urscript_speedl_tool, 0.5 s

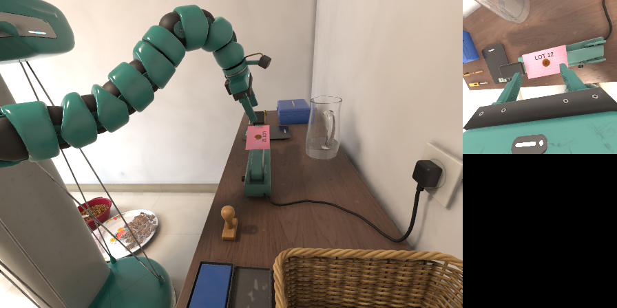R 50 178 661, 32 92 23, -15 28 -95, 76. Camera 402, -5 44 90, 99 10 0

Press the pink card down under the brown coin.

speedl(in_tool([0.002, -0.005, -0.027, 0.00, -0.01, 0.00]), a=5)
rq_move(69)
